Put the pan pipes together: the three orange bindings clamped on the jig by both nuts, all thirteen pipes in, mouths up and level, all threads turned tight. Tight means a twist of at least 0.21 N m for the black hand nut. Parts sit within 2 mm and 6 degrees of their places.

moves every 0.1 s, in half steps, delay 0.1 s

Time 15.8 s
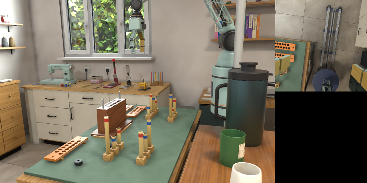C512 R496522694500600500536500593176e584360686

hold
B501500503
B505500510
B510500520
B516500531
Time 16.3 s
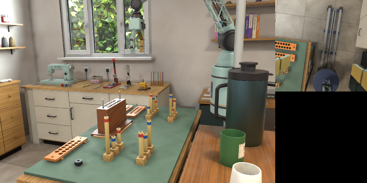C512 R494522691500600500534500594176e584360685

B521500541
B525499551
B530497559
B534496566
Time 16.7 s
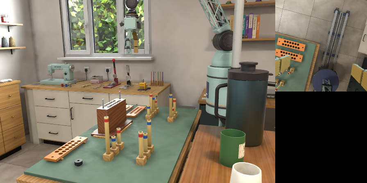C512 R485522673500600500522500598176e576360679

B538494572
B540492578
B542489582
B543486584
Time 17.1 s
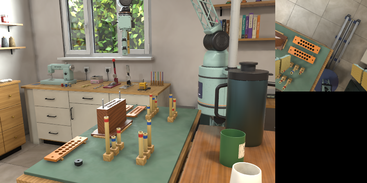C512 R476522643500600501501499600176e563360667

B543483585
B542480585
B540478583
B537477580
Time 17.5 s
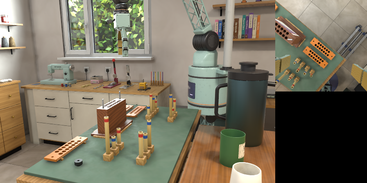C512 R473522611500600501477499597176e552360655

B533477576
B529477571
B524478564
B520480556
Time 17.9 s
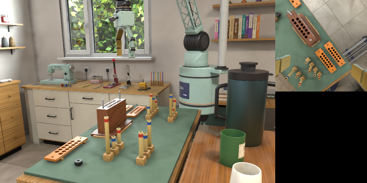C512 R478522587500600501457499590176e546360646

B516483547
B512486537
B508490527
B505493517
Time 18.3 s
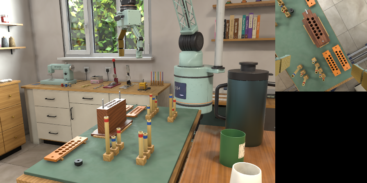C512 R485522575499600501446499584176e544360641

hold
hold
hold
hold
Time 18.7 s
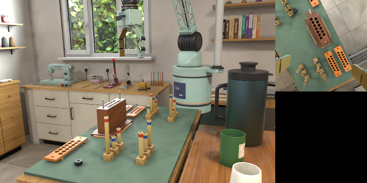C512 R486522573500600500444500583176e544360640

hold
R500502500
R500510500e500510500
R500522500e500524500
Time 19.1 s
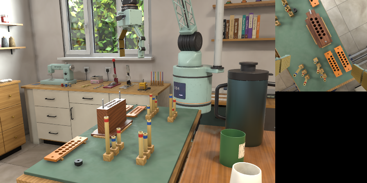C512 R486523573500600500444500583176e544360640

R500538500e500538500
R500550500e497546496
R500556500e495548496
R500552500e497546496
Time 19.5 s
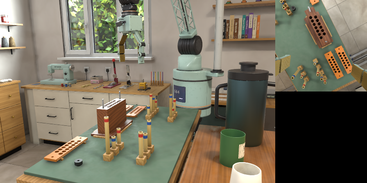C512 R486531573500600500444500583176e543367640

R500544500e500544500
R500542500e502544501
R500544500e502544501
R500544500e502544501
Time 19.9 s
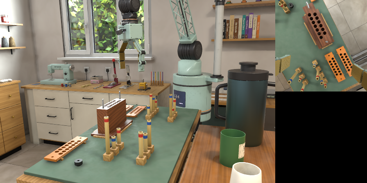C512 R486541573500600500444500583176e543376640

R500542500e502544501
R500540500e504542502
R500532500e506540505
R502516501
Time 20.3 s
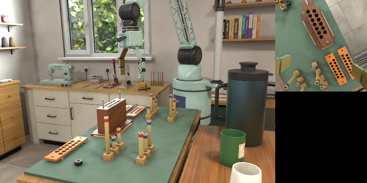C512 R486550573500600500444500583176e543385640

hold
hold
hold
hold
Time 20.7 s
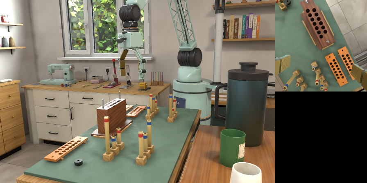C512 R486550573500600500444500583176e544388641

R496498507500510500460
R493498514500524500460
R490512530500546500460
R487532540500564500500
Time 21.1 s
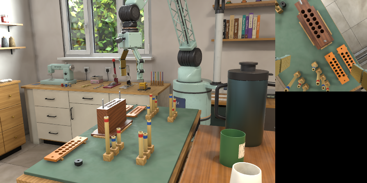C512 R485550575500600500454500589171e544388641

R483546548500572500460
R482548547500574500460
R483546548502574501460
R483548548502574501460
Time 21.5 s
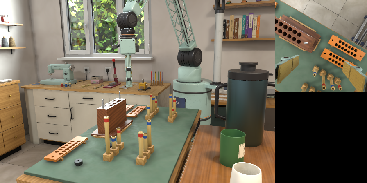C512 R482559584501600500505500600136e539389643

R483548548501574503460
R483548549501574503460
R483546548502574501464
R483548548502574501500
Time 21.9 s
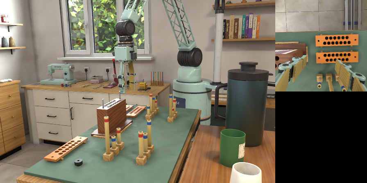C512 R478569594500600500556500583084e533391643

R483548548502574501500
R483548548502572501500
R481546548501574503500
R483548549502574501500
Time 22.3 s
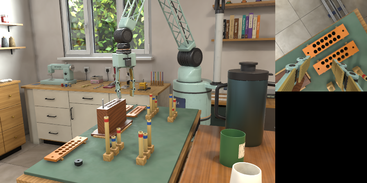C512 R475579604501600500590499543070e525395644

R485546548502574501500
R484546546502572501500
R485548544501568503500
R485546539501560503500
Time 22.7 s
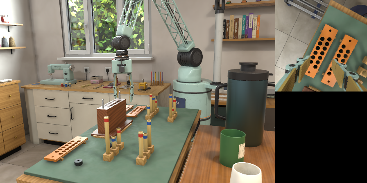C512 R472589614501600500600499491070e516399644

R491538527502542501500
R496526513502522501500
R498512504
hold
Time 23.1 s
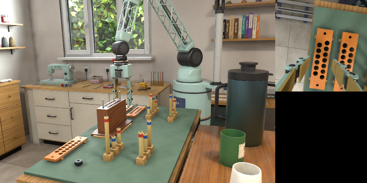C512 R470596619501600500594499465070e509403644

R500500500
hold
R500502500
R500518500
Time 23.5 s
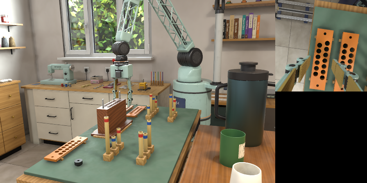C512 R470596619500600500594500465070e509403644

R500532500
R500538500
R500530500
R502516501
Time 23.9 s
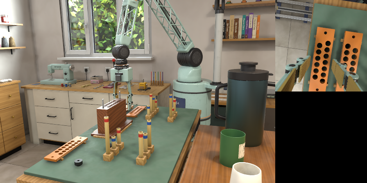C512 R470602619501600500594500465070e505407642

hold
R500498500
R498500499499500502474
hold
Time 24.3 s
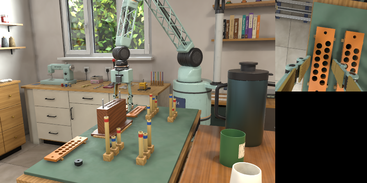C512 R470604619500600500594500465070e504408641

hold
hold
hold
hold
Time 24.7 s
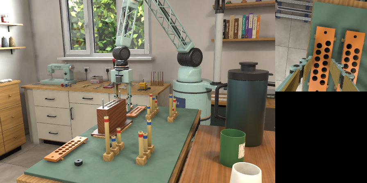C512 R470604619500600500594500465054e504408641

R502498501
R500482500
R500460500
R500428496
R500406491
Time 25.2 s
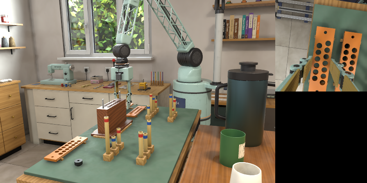C512 R470598619499600500594500465054e507405642

R498392481
R496394471
R495400455502500496500
R492406443
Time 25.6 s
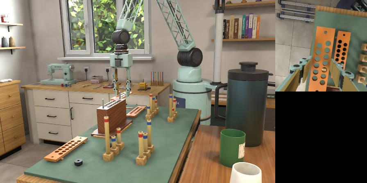C512 R469577614499600500594501465054e522394650

R490418426
R489432412
R488450401
R487464395
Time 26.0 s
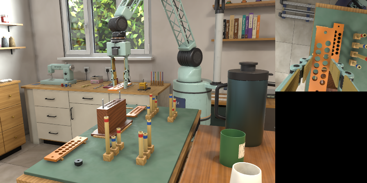C512 R468560599500600501594500465054e531390650

R485476390
R487482387
R487486387
R487488387
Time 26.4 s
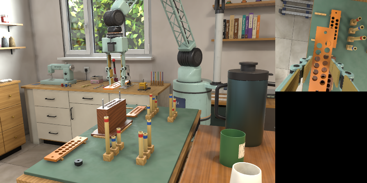C512 R465555577501600502594500465054e530394640

R487488387
R487492389
R489502399
R489516417
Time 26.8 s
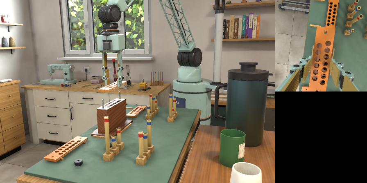C512 R462553554501600502594500465054e527401627

R493524445
R495526473
R499516493
hold
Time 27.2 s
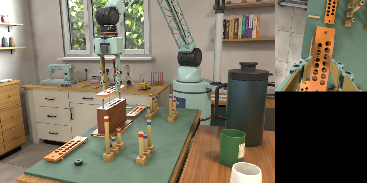C512 R461557545500600501594500465054e525407619

hold
hold
R500512500
R500524500
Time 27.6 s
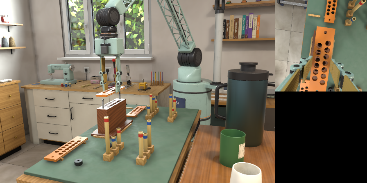C512 R461557545500600500594500465054e525407619

R500532500
R500532500
R500540500499500502500
R500552500
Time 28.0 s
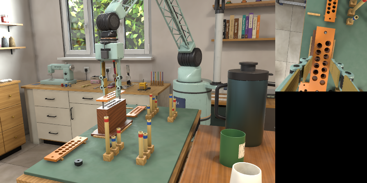C512 R461564545500600500594500465054e523409617

R500550500
R500532500
R500512500
hold
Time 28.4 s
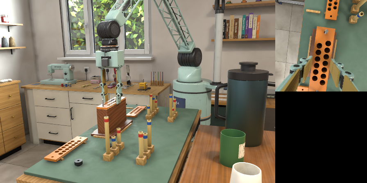C512 R461572545500600500594500465054e520413614

hold
hold
R500502500500500500511
hold
hold
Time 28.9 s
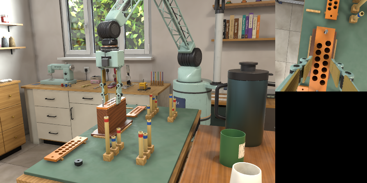C512 R461572545500600500594500465054e521412614

hold
hold
R500500500
R500494500
R500480500
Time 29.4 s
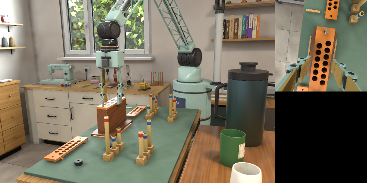C512 R461572545500600500594500465065e520413614

R506470514
R518468540
R531476569500500500504
R541486589
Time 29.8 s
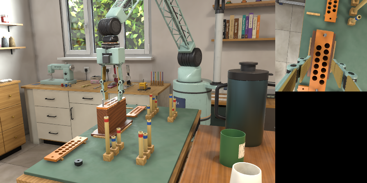C512 R462568548499600500594500465066e523409618

R546494598
R546496601
R546494601
R546496602
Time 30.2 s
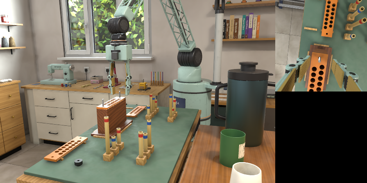C512 R471566567499600498594501465069e530398630

R546504602
R546514601
R543532594
R540550586
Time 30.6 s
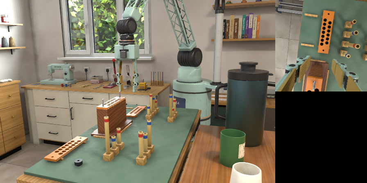C512 R481566588499600498594501465070e535391642

R532572571
R525590554
R517594537504502497500
R512590521
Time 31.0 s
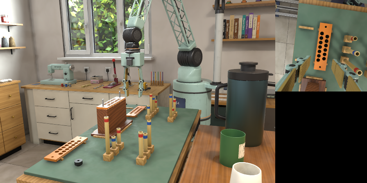C512 R488580603499600498594500465070e531392643

R504570511
R501548503
R500524500
R502508501
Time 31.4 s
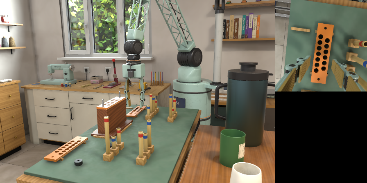C512 R489595606500600500593499464070e521401635

hold
hold
hold
R498518499
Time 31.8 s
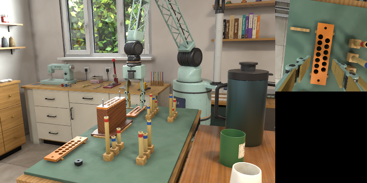C512 R489596606500600500593500464070e520401634

R500532500
R499540497
R502530501500498500474
R500516500
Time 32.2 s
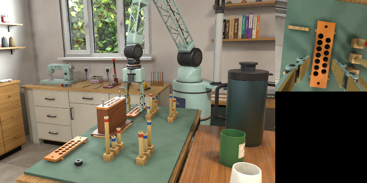C512 R489602606500600500593500464070e517405631

hold
hold
hold
hold
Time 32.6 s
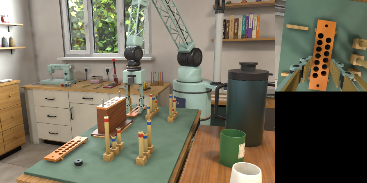C512 R489604606500600500594500465055e515406629

R500498500
R500482500
R500460500
R501428498500498500500
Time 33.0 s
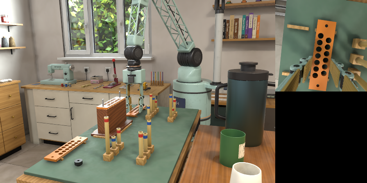C512 R489601606500600500594500465054e516406630

R498406495500492500500
R495392491503484499500
R490390484503474499500
R486394473501460498500
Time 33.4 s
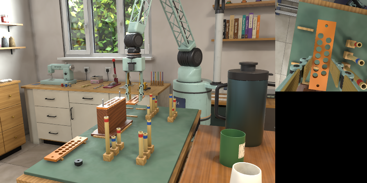C512 R489582605499600500596501473054e528394640

R483402463501446498500
R480420455501434498500
R477438451501426498500
R475458450500422500500
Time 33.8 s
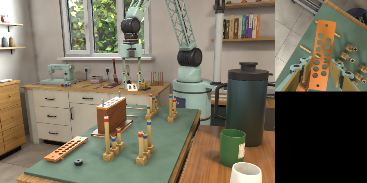C512 R485563597500600500599500513054e539387648

R476474448498422499500
R476486448498422499500
R476490448500422500500
R478492449499424502500
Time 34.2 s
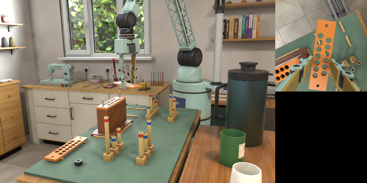C512 R480558587501600501577499564054e539388645

R478492449497424501500
R477492451497424501500
R476492453497424501500
R477492451497424501500
